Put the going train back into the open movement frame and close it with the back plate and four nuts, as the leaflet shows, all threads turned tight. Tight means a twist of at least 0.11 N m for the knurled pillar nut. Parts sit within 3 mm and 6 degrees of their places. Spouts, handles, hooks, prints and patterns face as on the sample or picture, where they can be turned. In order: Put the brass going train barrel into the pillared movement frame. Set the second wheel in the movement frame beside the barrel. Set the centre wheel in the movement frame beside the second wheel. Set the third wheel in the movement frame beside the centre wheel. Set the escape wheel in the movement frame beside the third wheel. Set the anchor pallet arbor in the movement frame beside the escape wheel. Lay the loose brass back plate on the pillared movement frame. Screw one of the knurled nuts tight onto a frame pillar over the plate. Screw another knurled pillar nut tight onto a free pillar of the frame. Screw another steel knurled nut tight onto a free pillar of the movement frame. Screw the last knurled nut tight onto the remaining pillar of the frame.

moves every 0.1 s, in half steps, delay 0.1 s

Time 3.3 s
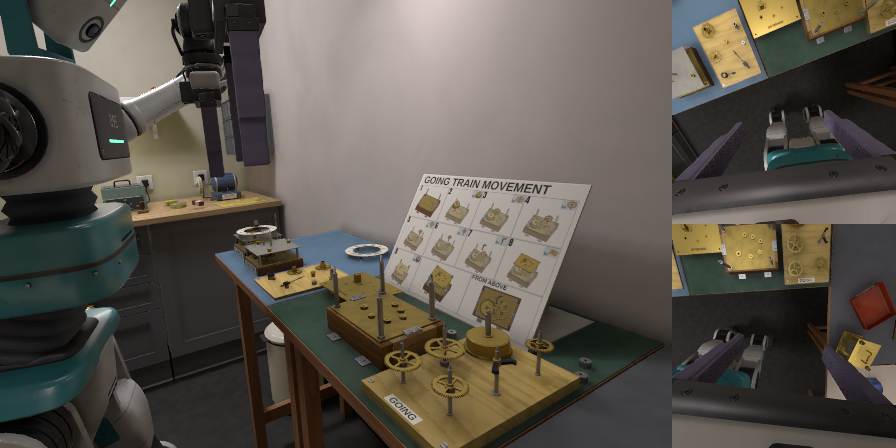C513 R477507362500600500531500405128e439445298 L442515438500600500531500405128e421458509

hold
B505500504
B517500514
B532501528
B545502539
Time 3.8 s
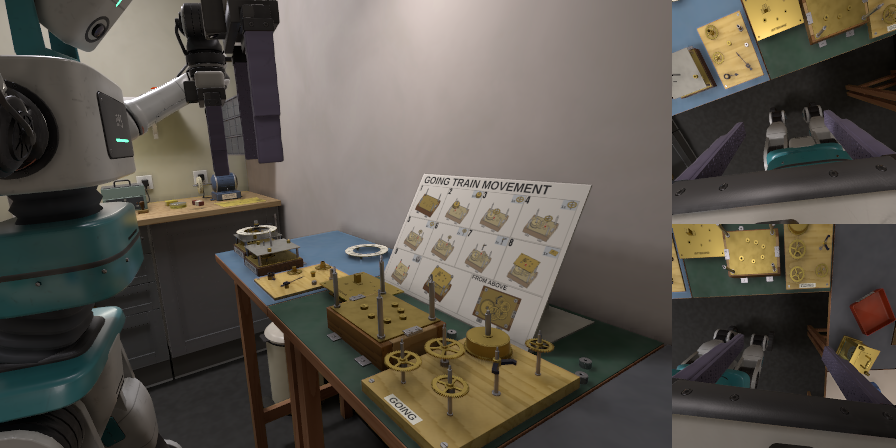C513 R482506366501600500533500406128e443446300 L445514441500600500533500406128e422458511

R505502505 B552502544
B553502544
L498500500 B547502540
B536501531
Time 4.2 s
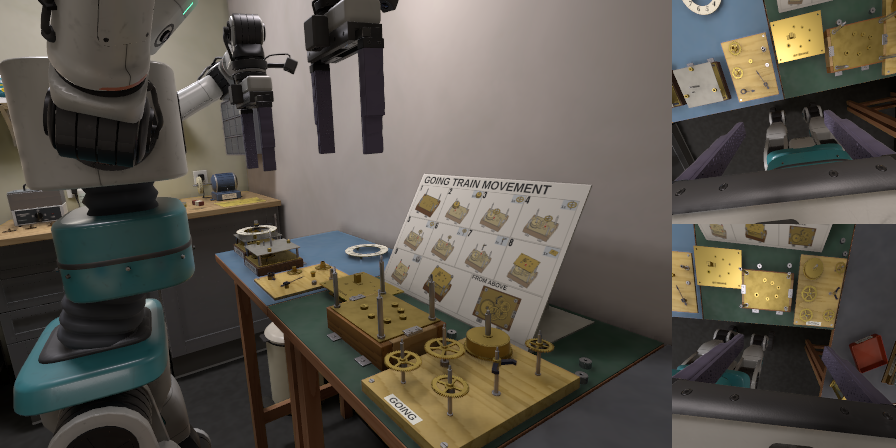C513 R508507390500600500546500411128e476445318 L461515459500600500546500411128e428458524

B521500519
hold
hold
L497498496
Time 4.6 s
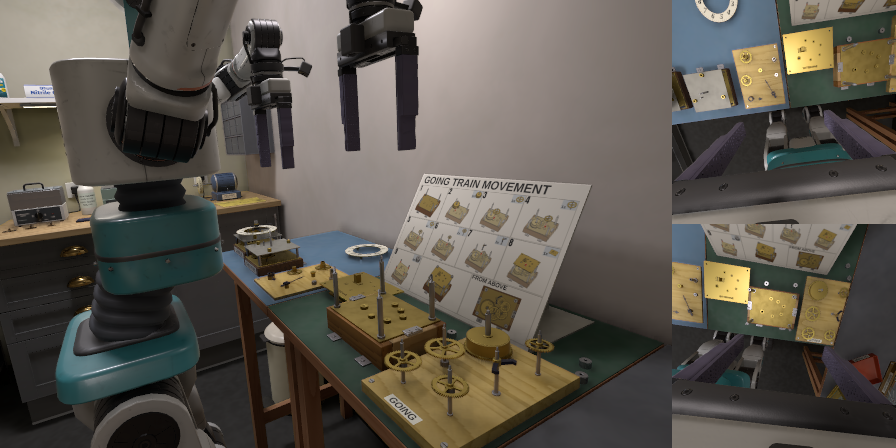C513 R516507399500600500550500413128e492445328 L466515466500600500550500413128e430458531

hold
hold
hold
R500500498
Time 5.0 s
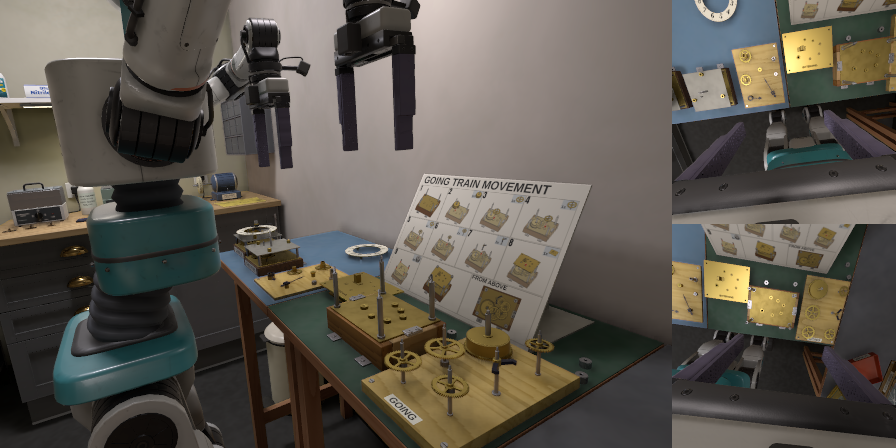C513 R515507399500600500550500413128e491445327 L466515465500600500550500413128e430458531

hold
hold
hold
hold
R503500495500502500500
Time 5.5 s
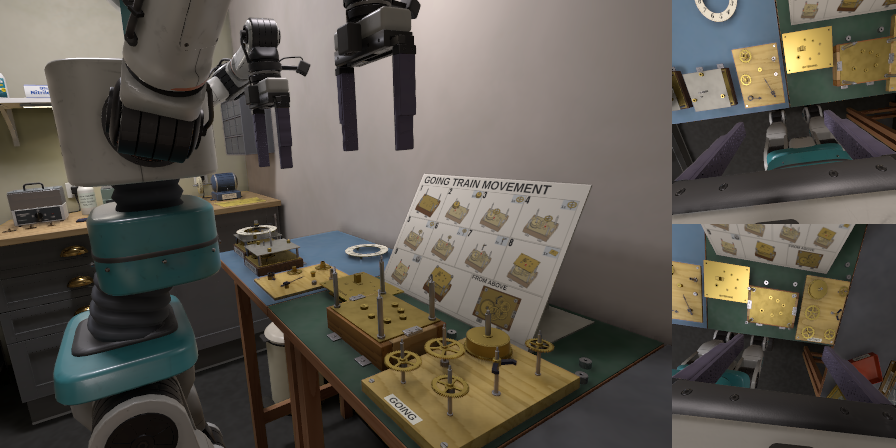C513 R515507398500600500550500413128e491446327 L466515465500600500550500413128e430458531

R512498489502504498500
R522498479504508497500e490510482
R531498469505510497500e487514474
R537498460505514495500e485520466
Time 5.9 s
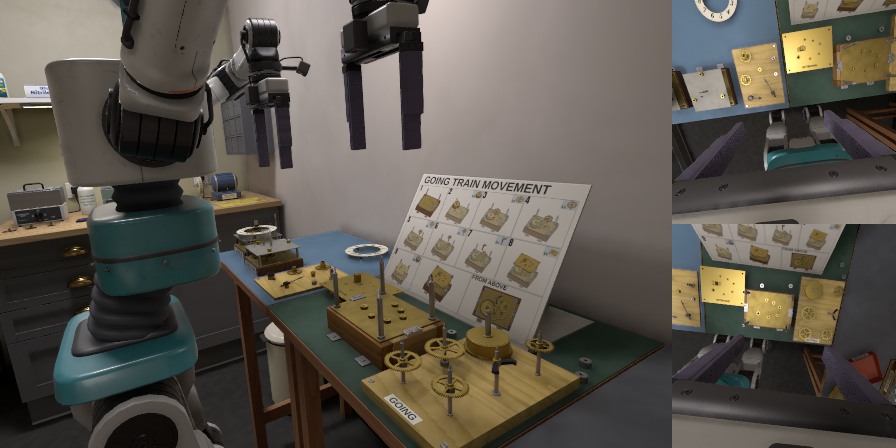C513 R519506395502600502546501411128e490447325 L466515465500600500550500413128e430458531

R539500451507516495500e482526463
R544506444507518496500e484536458
R547512440508518498500e486542458
R546520436508518498500e486550458
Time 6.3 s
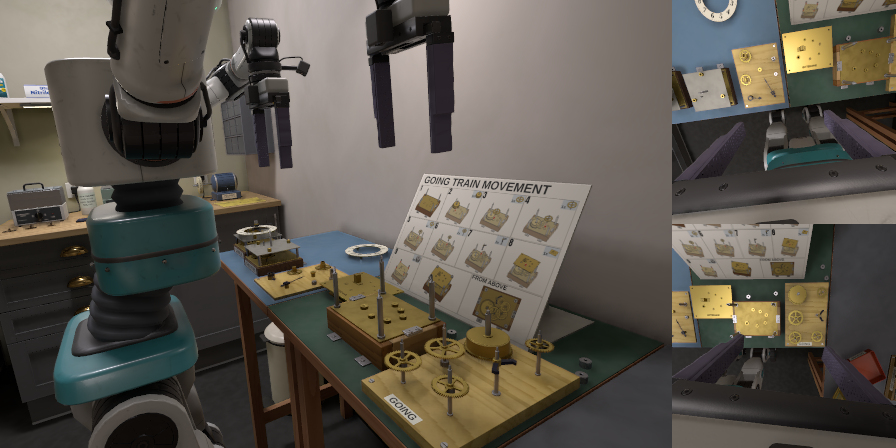C513 R528507384505600508534505406128e487453317 L465515465500600500550500413128e430458531

R543528437510518498500e486558460
R539538439508518500500e491564463
R536550446509514502500e498570472
R535562459507510505500
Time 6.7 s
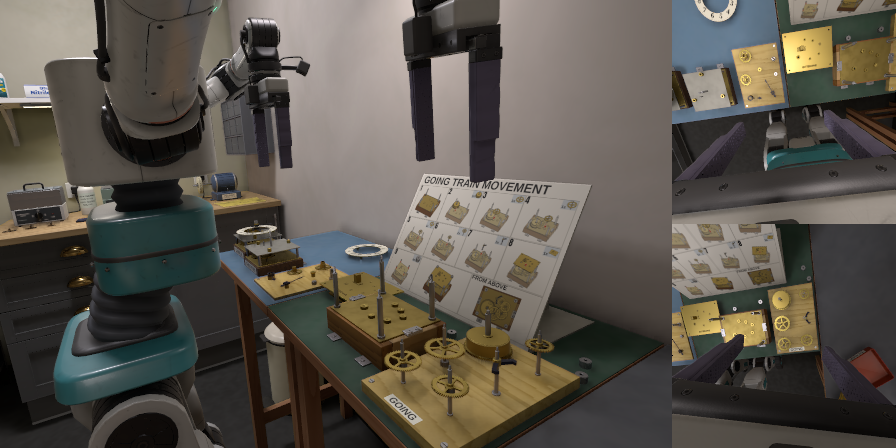C513 R537514370506599515521513403128e484467307 L466515465500600500550500413128e430458531

R531568471505506507500
R527572484504502507500e520576496
R525574501503498505500e530576506
R522574518501492506500e534572516
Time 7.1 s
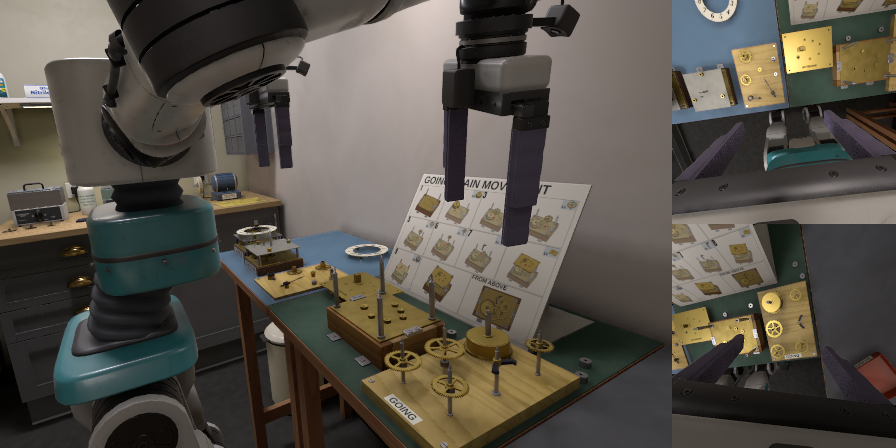C513 R543529365501598520517520404128e487484305 L466515465500600500550500413128e430458531

R518570529497490507500e542566526
R518562539495486503500e546550536
R519552545494484499500e545538540
R518544548492482500500e543530542
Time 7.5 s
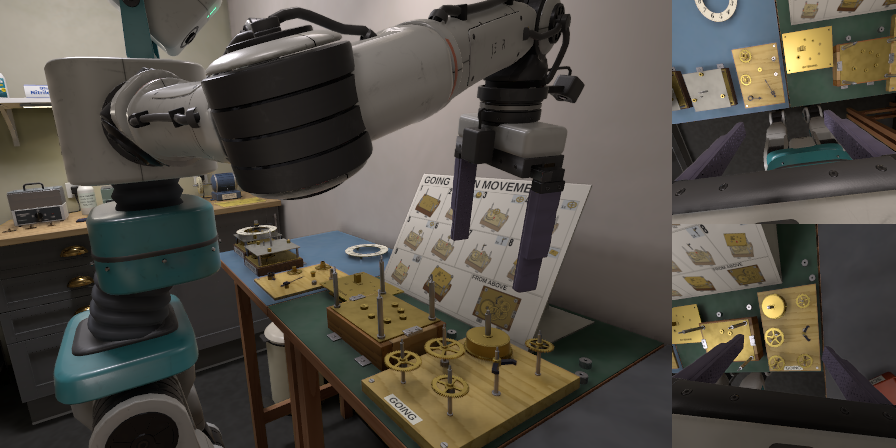C513 R548544372496598518526519405128e496498310 L466515465500600500550500413128e430458531

R518536548489482498500e541522545
R518528548489482496500e540512545
R515520544489482496500e535510544
R515512536489484494500e530502539
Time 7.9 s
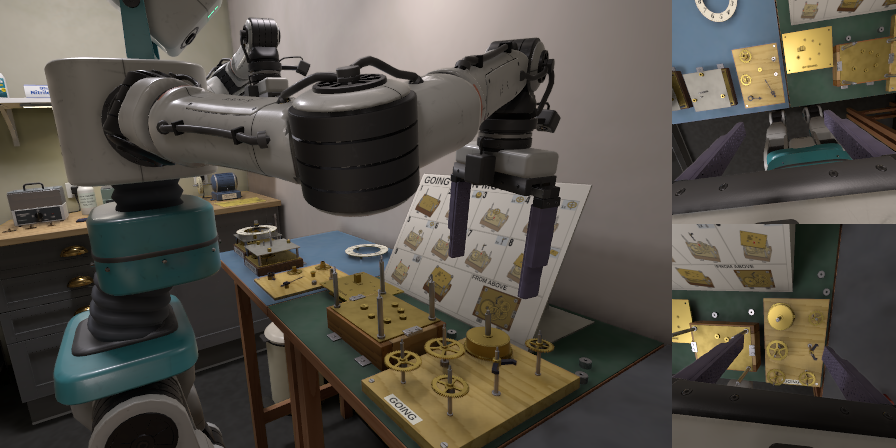C513 R552552382495599510539511409128e505503321 L466515465500600500550500413128e430458531

R514508530491486494500e522498530
R511504526493490493500e520496529
R510502518493492495500e514496522
R507500513495494497500e509496513
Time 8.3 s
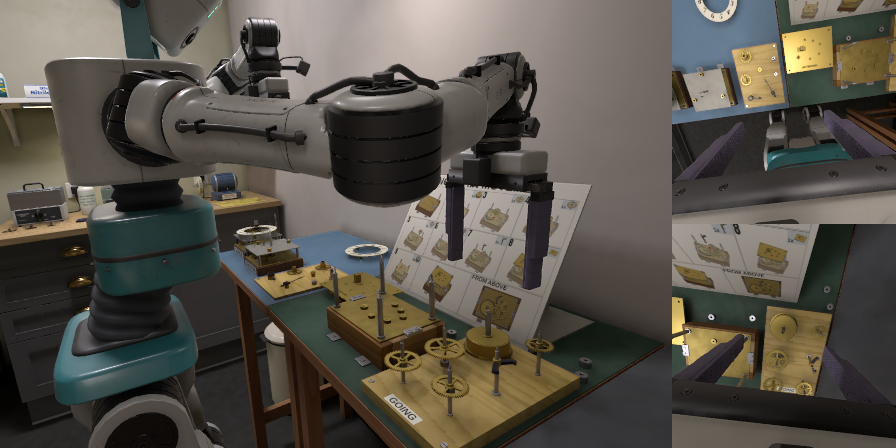C513 R555553389499600502548502412128e511503328 L466515465500600500550500413128e430458531

hold
R500500502500500498500
hold
hold
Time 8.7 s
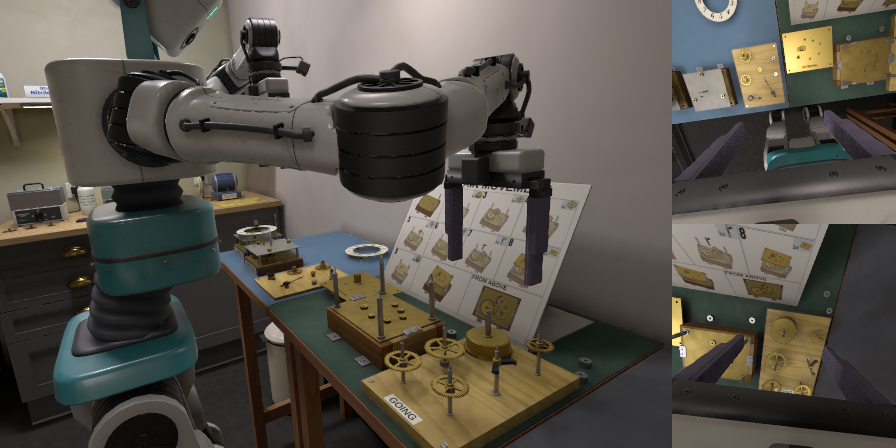C513 R556553390500600500550500413128e513503330 L466515465500600500550500413128e430458531

R500508500500500500483 L496500513500496500500
R500518500500500500460 L493500528500488500500
R500524500500500500460 L486500552500478500500
R500528500500500500460 L480500575500472500500
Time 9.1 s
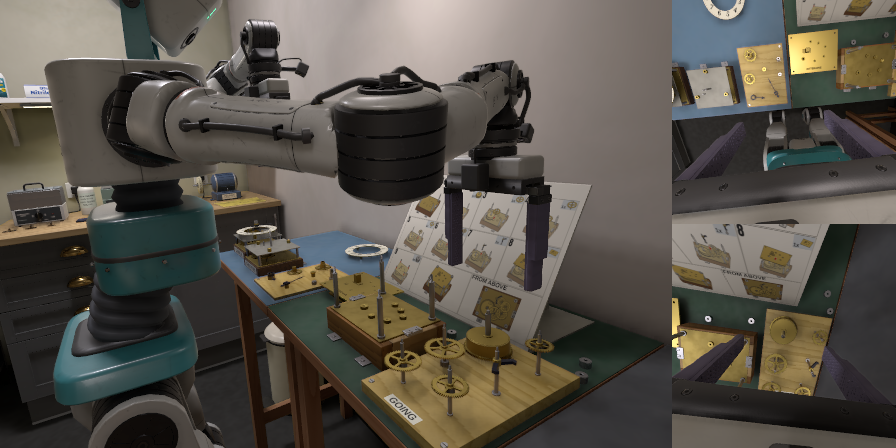C513 R556556390500600500550500413128e513503330 L465515470500600500555500417128e428459533

R500528500500500500460 L475500591500466500500
R500528502500500500460 L473500599500462500500e415520545
R500528502500500500460 L471500602500460502500e412518538
R498528500500500500460 L471500600502460502500
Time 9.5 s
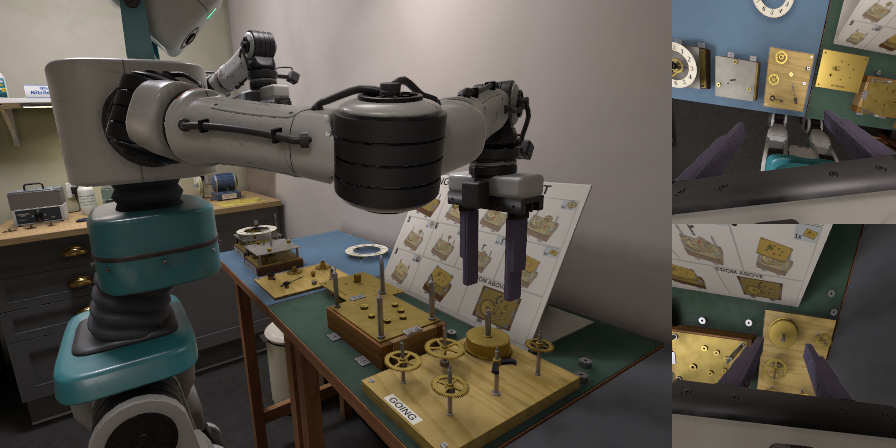C513 R556562390500600500550500413055e512505330 L459515490500600499576499435128e412463544

R500526500500500500472 L474500593502462500500
R502520500 L477500582502468500500
R500512500 L485500560500478502500
L491500536502486502500
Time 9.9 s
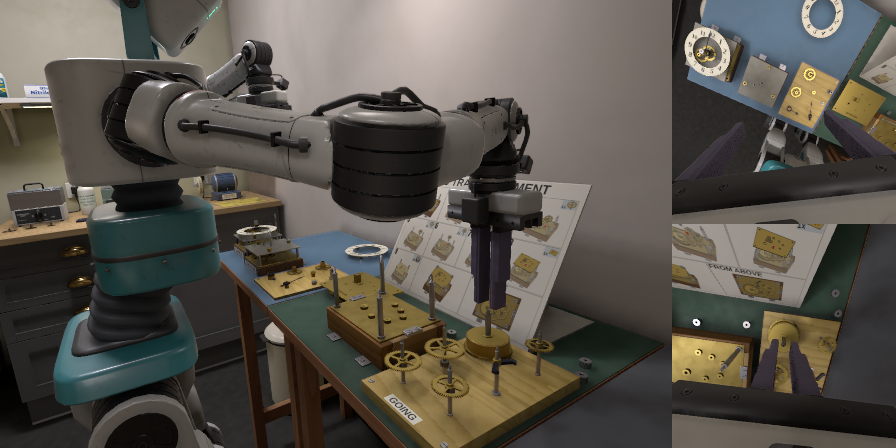C513 R556567390500600500550500413018e512506330 L454515510500600499590499457128e395469549

L497500515502494500500
L499500504502498500500
L500500500
hold
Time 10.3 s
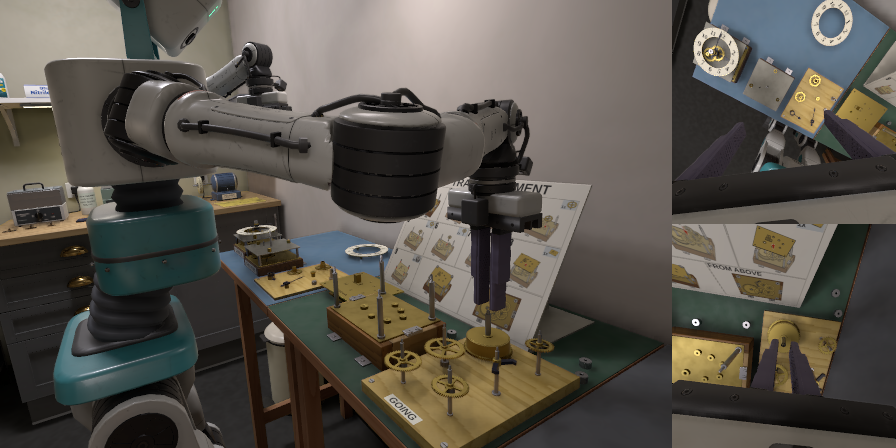C513 R556568390500600500550500413018e512507330 L453515513500600500592500461128e392471550

R500500500
R498510498
R498522498
R498530500
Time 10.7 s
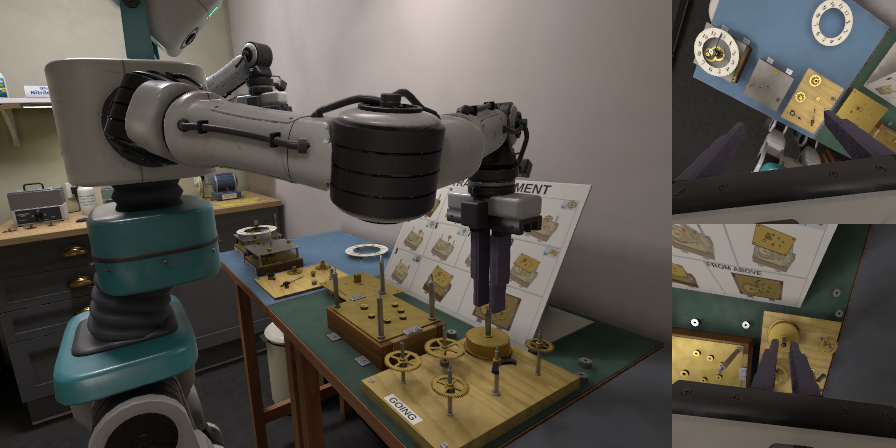C513 R555569390500600500550500413018e511507330 L453515513500600500592500461128e392471550

R500534500
R500532500
R500526500
R500514500
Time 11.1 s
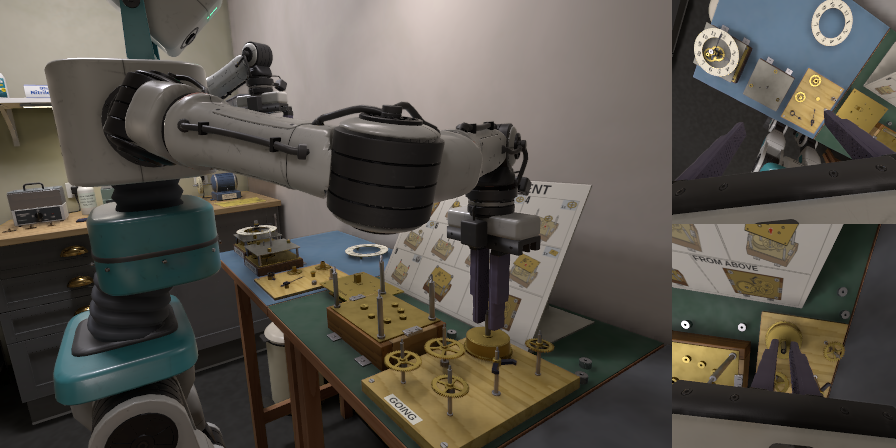C513 R555576390500600500550500413018e511509330 L453515513500600500592500461128e392471550

hold
hold
R500500500500500500482
hold
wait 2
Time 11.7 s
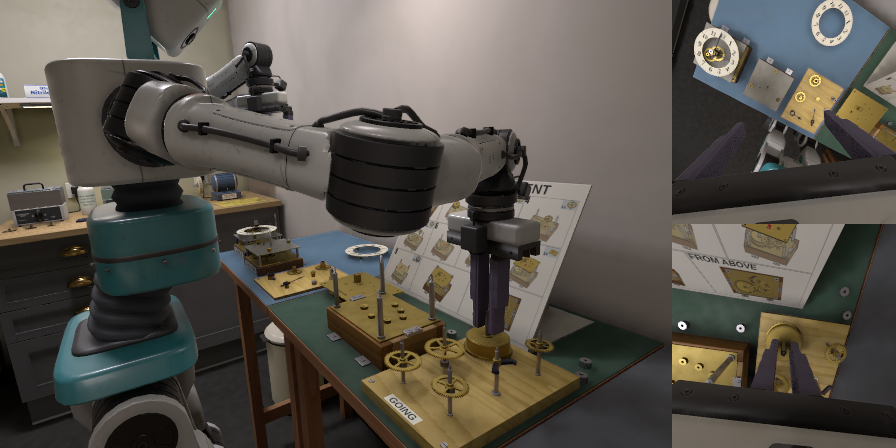C513 R555577390500600500550500413018e511509330 L453515513500600500592500461128e392471550

hold
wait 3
R500494500
R500488500
R500484500
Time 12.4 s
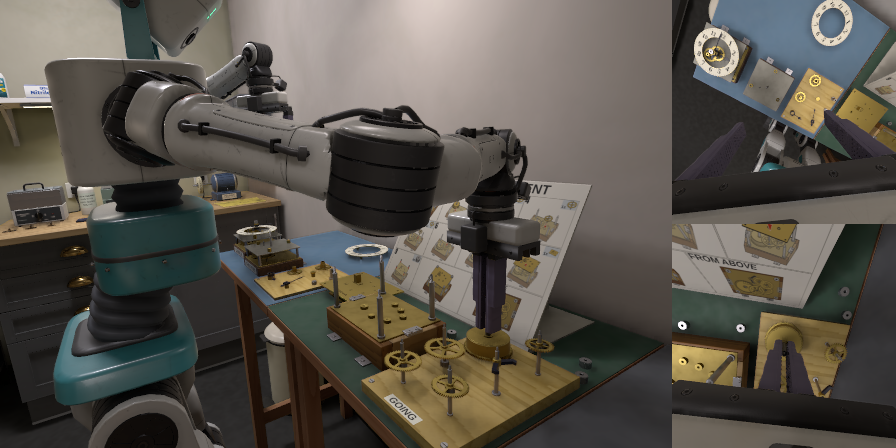C513 R555577390500600500550500413008e511509330 L453515513500600500592500461128e392471550

R500484500
R500490500
R500496500
hold
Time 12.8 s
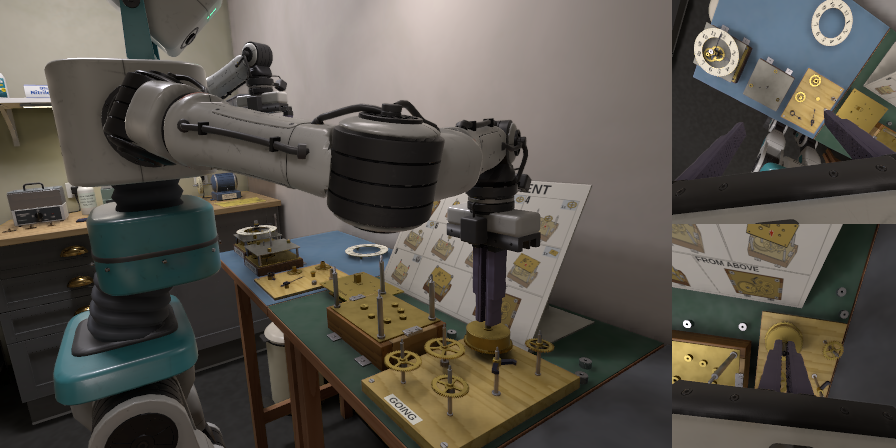C513 R555574390500600500550500413008e511509329 L453515513500600500592500461128e392471550

hold
R500486500
R500470500
R500448500
R500426500
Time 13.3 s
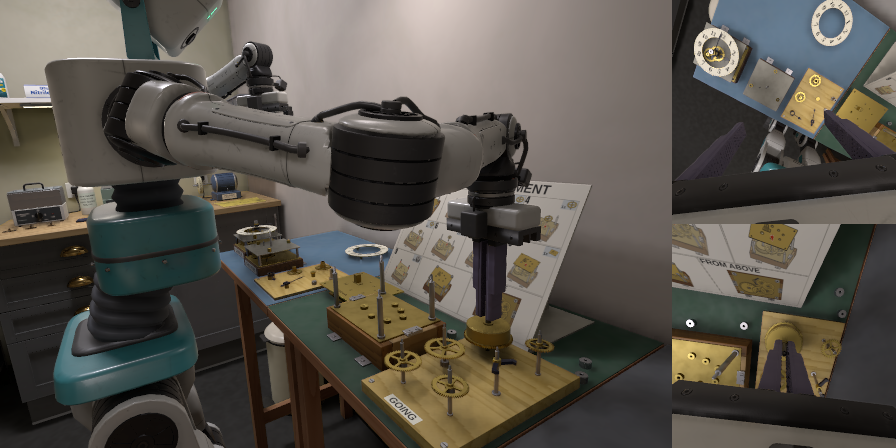C513 R555571390500600500550500413008e511508329 L453515513500600500592500461128e392470550

R498410502
R493406505
R476420515e510474510
R460442524
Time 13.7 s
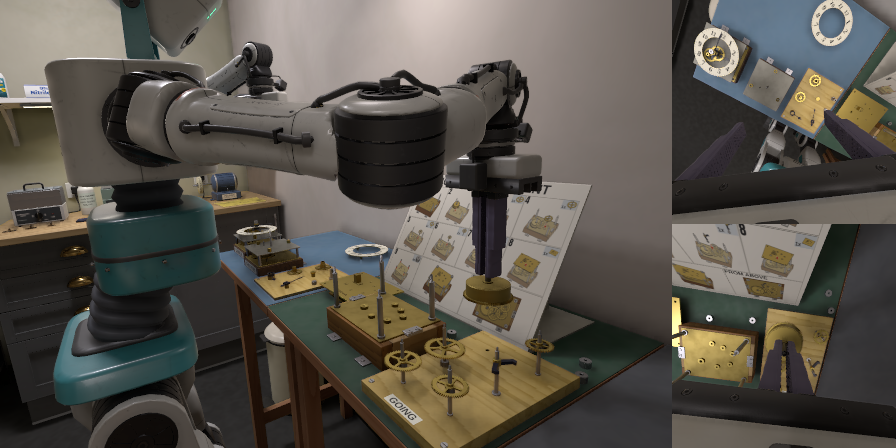C513 R555552390500600500550500413008e513503331 L453515513500600500592500461128e392470550

R438468537e505484505
R422486548e505486505
R412496552e509494515
R411500554e513494522
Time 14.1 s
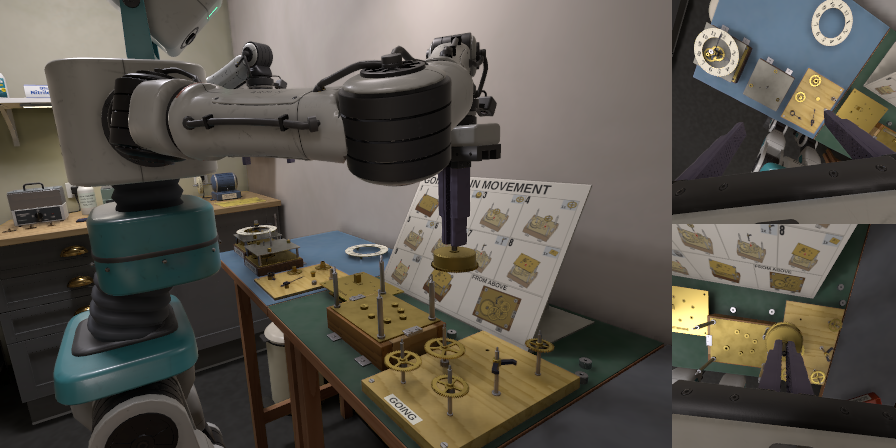C513 R542544398501600500550499413008e514499332 L453515513500600500592500461128e392470550

R411500554e516490529
R411500554e518490537
R416506551e518486541
R423516546e516488542
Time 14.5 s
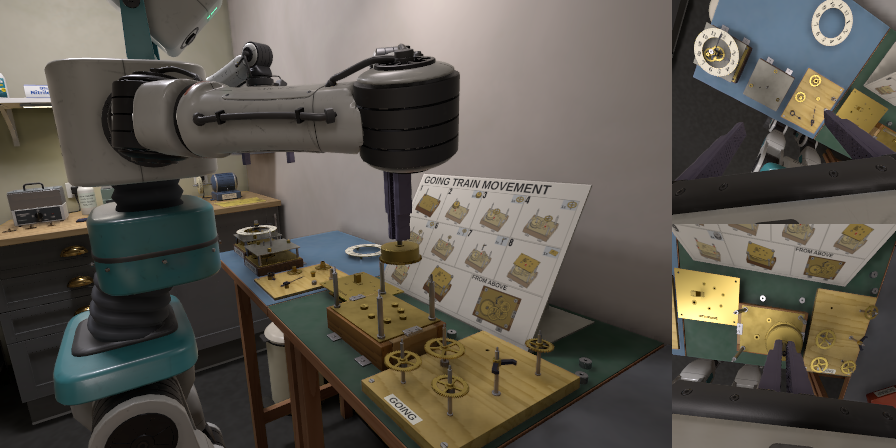C513 R522544410501600500550499413008e518497339 L453515513500600500592500461128e392470550

R441536534
R464554523
R482564512
R495560503
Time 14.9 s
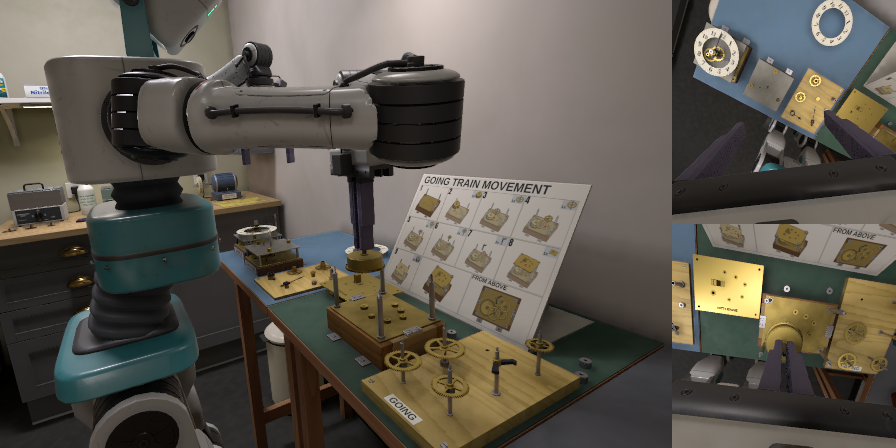C513 R510552419500600500550500413008e521499346 L453515513500600500592500461128e392470550

R500548500
R500532500
R500514500
hold
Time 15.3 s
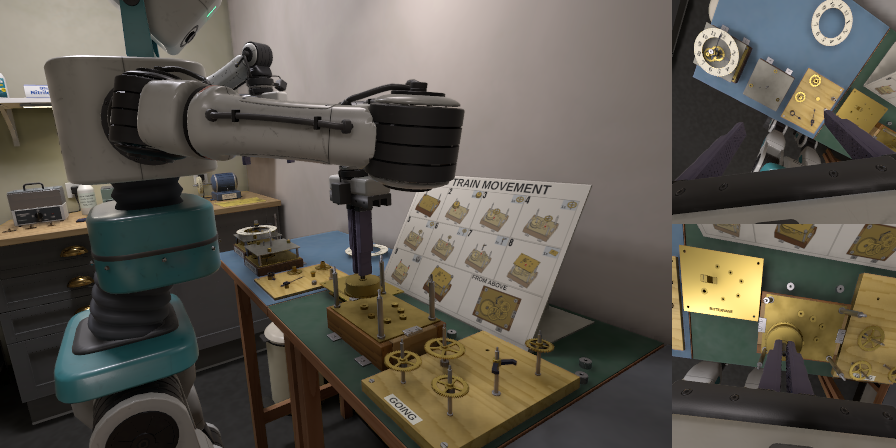C513 R509563419500600500550500413008e520503345 L453515513500600500592500461128e392470550

hold
hold
R500506500
R500512500
R502514500
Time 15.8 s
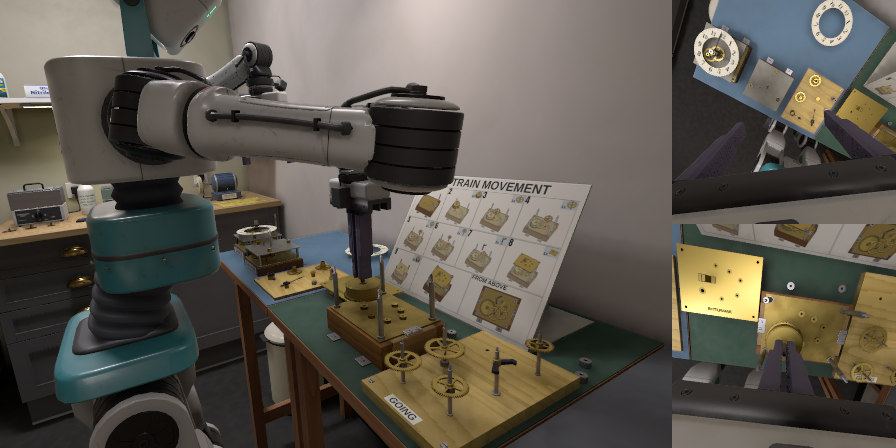C513 R509564419500600500550500413008e520504345 L453515513500600500592500461128e392470550

R502514500
R500514500
R500510500
R500508500
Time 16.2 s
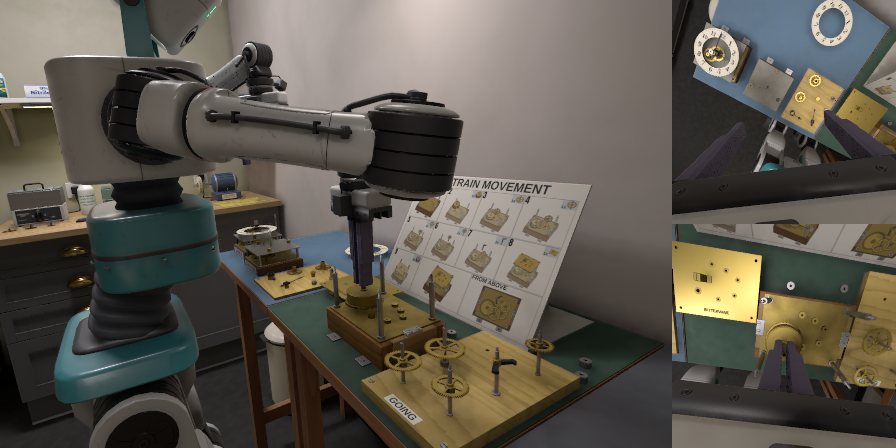C513 R509567419500600500550500413008e519505345 L453515513500600500592500461128e392470550

R500508500
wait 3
R500500500500500500510
hold
hold
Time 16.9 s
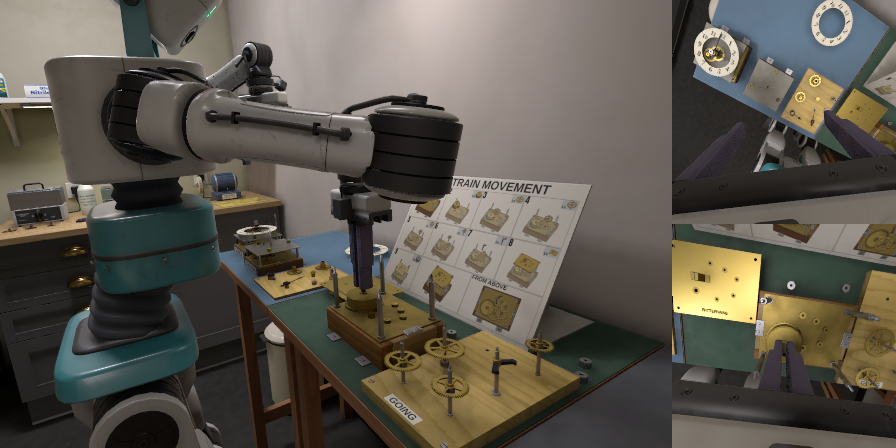C513 R509569419500600500550500413008e519506345 L453515513500600500592500461128e392470550

hold
hold
hold
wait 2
R500488500
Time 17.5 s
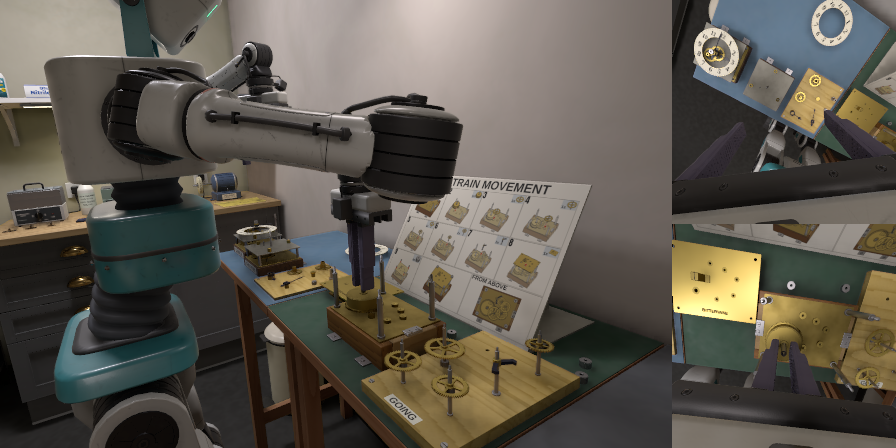C513 R509569419500600500550500413018e519506345 L453515513500600500592500461128e392470550

R500474500
R500454500
R502440498
R510446488
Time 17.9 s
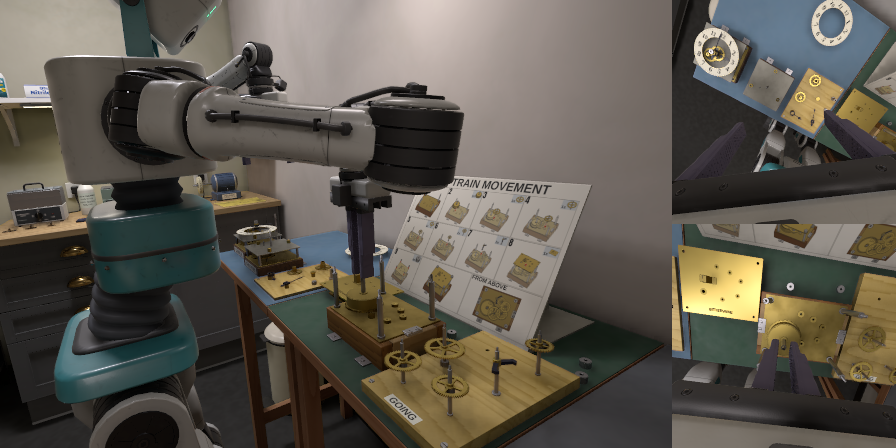C513 R509561419500600500550500413018e520504345 L453515513500600500592500461128e392470550

R519462474
R534480455
R546494436500500500497
R554500424
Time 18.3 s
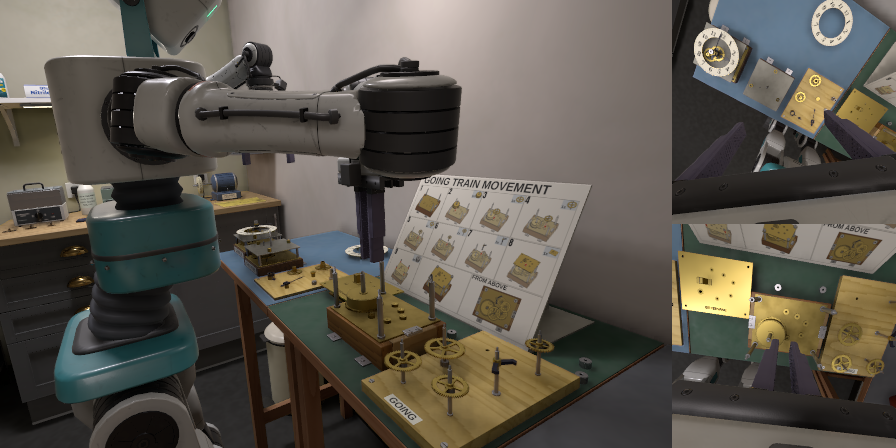C513 R516554409500600500550500413018e516499335 L453515513500600500592500461128e392470550

R558502421
R560502421
R558502421
R553510428
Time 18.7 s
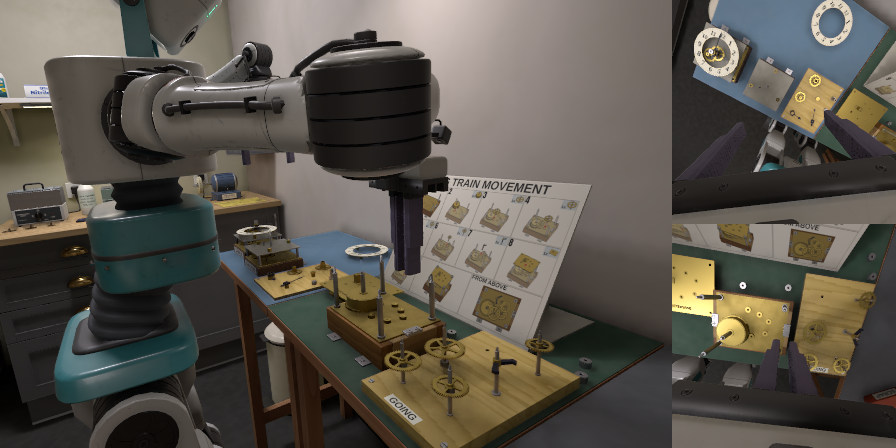C513 R529554391499600501550501413015e506497320 L453515513500600500592500461128e392470550

R545522440
R530540457498500498497
R520554476
R508546490
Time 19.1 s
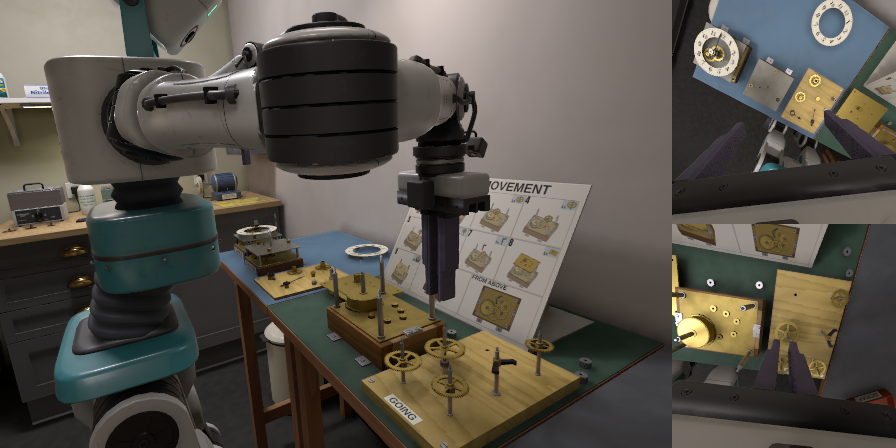C513 R536561382500600500550500413015e501496315 L453515513500600500592500461128e392470550

R502530498
R500514500
hold
R500500500
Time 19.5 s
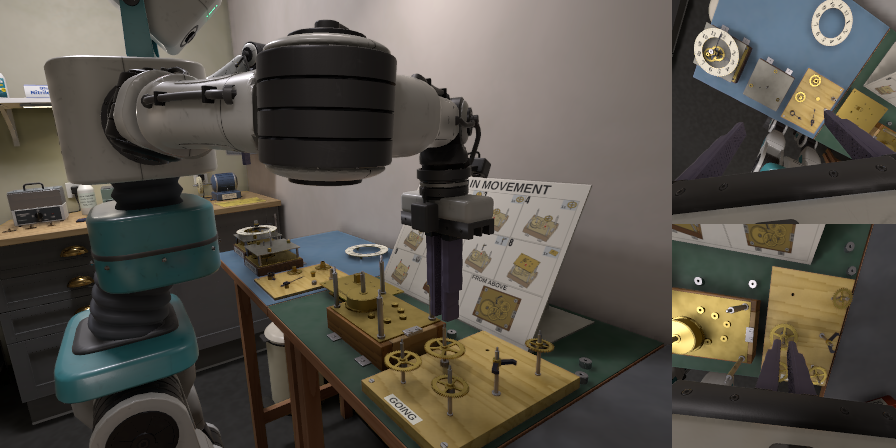C513 R536566381500600500550500413012e501497315 L453515513500600500592500461128e392470550

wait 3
R500510500
R500522502
R498530502
R498532500
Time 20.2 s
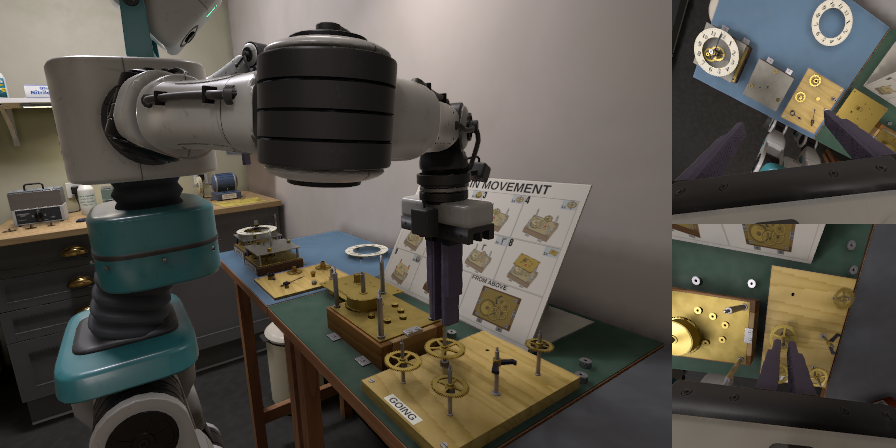C513 R536569381500600500550500413012e501498315 L453515513500600500592500461128e392470550

R500530500
R500522500
R500512500
hold
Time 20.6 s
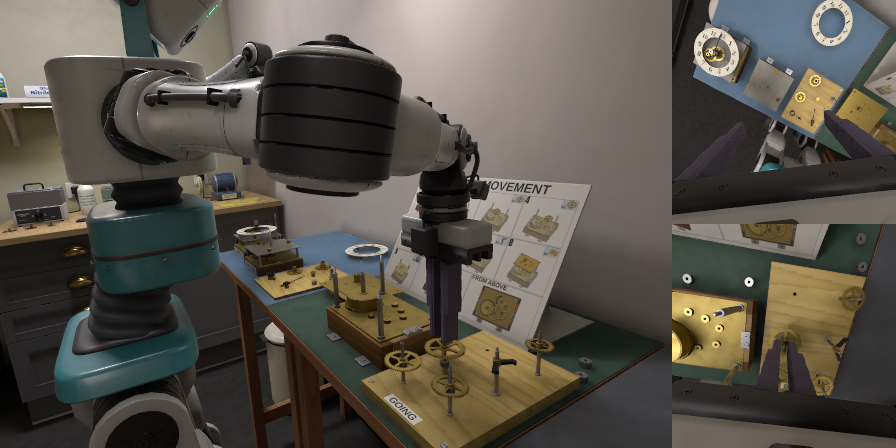C513 R536575381500600500550500413012e501499315 L453515513500600500592500461128e392470550

hold
R500500500500500500488
hold
hold
hold
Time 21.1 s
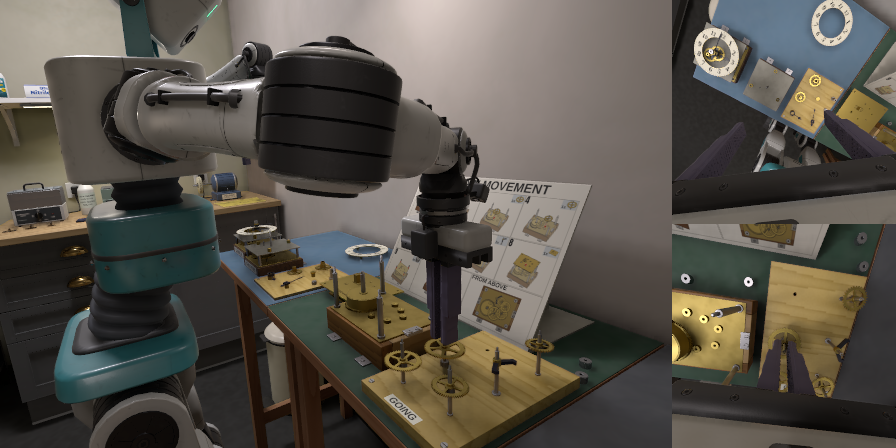C513 R536576381500600500550500413004e501499315 L453515513500600500592500461128e392470550

hold
hold
R500490500
R500476500
R502456500
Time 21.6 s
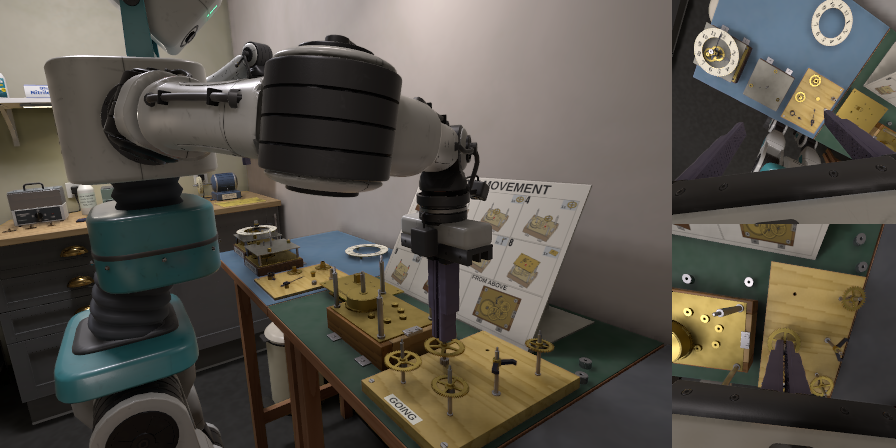C513 R536573381500600500550500413003e501499315 L453515513500600500592500461128e392470550

R500438500
R500418500
R498406502
R491410508
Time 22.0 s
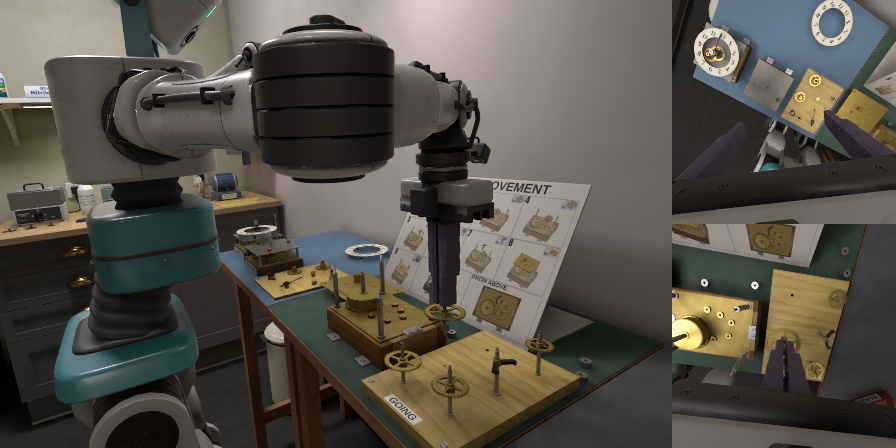C513 R536558381501600500550500413003e501497315 L453515513500600500592500461128e392470550

R482422520e517484513
R467446537
R452468554
R440486567
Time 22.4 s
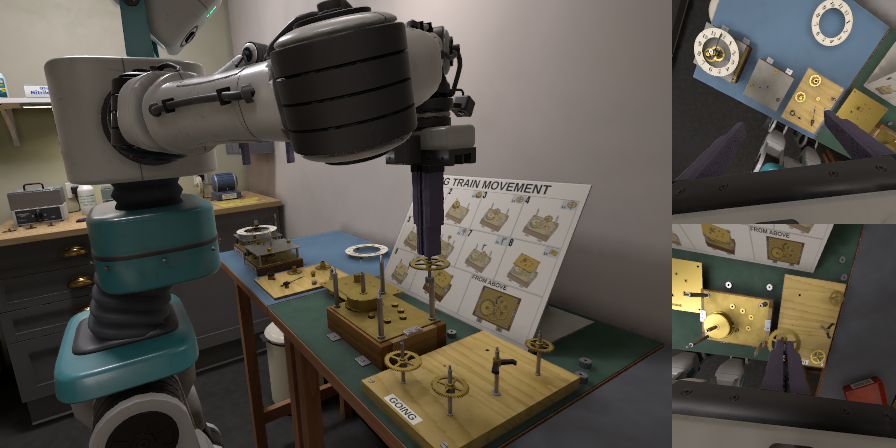C513 R531544387501600500550499413003e504494318 L453515513500600500592500461128e392470550

R435498574
R435508572502500502500e537502554
R441516565 Le498500498
R456534547
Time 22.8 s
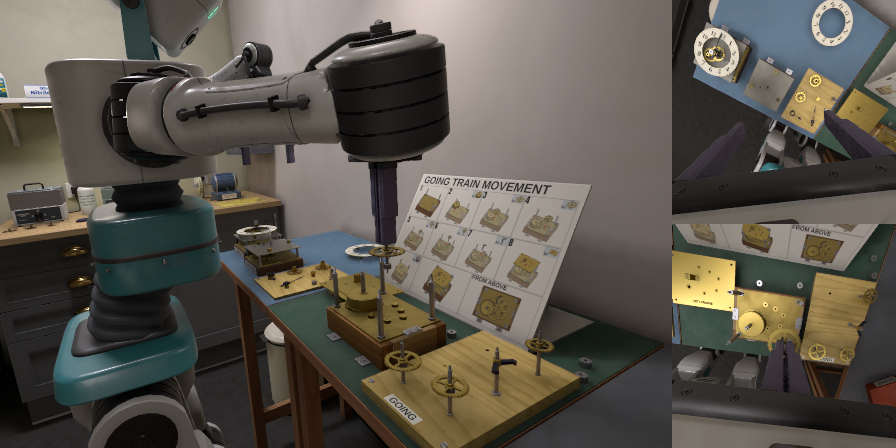C513 R515544405501600500550499413003e514495332 L453515513500600500592500461128e392471550

R469556531
R487564515
R497562505
R500548500
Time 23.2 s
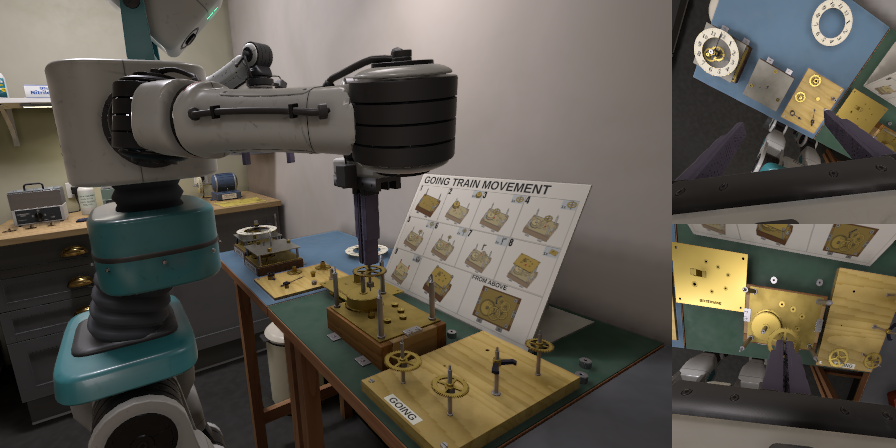C513 R512556409500600500550500413003e516498335 L453515513500600500592500461128e392470550

R500530500
R500514500
hold
hold
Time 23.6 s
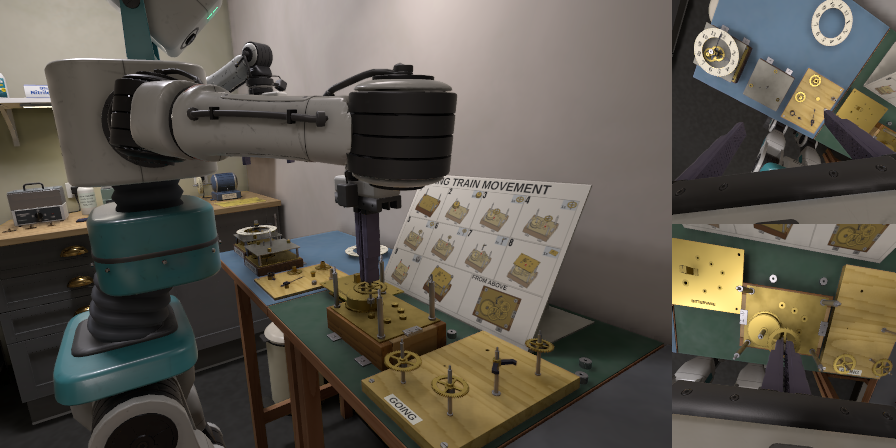C513 R512562409500600500550500413003e515501334 L453515513500600500592500461128e392470550

hold
R500506500
R500514500
R500516500
R500514502
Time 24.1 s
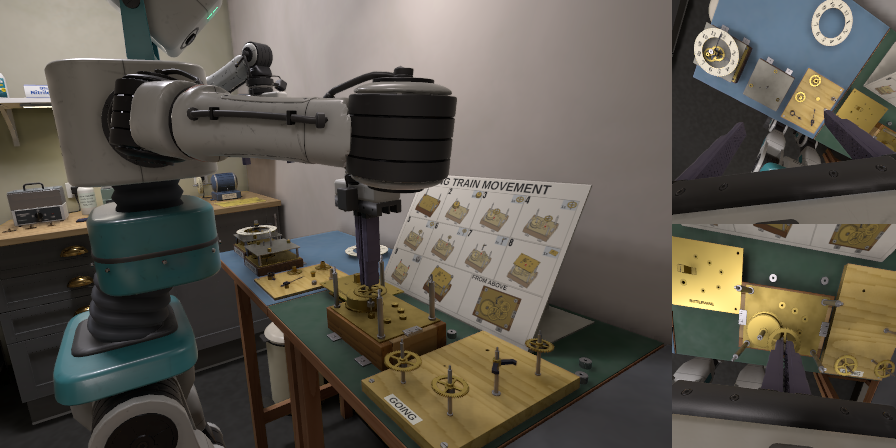C513 R511564409500600500550500413003e515502334 L453515513500600500592500461128e392470550

R500512502
R500510500
R500508500
R500508500
